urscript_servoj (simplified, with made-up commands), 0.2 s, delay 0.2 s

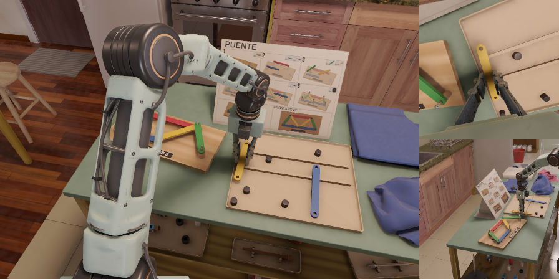R joints 9 38 -28 97 22 51 -30, 479 -251 35, 0 0 -100, -27 -96 0, 20. Torso joints 271. Base. Camera -128 -148 748, 69 0 -72, 0 -100 0
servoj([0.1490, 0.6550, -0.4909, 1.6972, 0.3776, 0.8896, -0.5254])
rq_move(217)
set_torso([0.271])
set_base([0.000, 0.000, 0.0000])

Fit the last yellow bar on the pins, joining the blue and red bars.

servoj([0.1328, 0.6170, -0.5056, 1.6820, 0.3535, 0.9393, -0.5021])
rq_move(255)
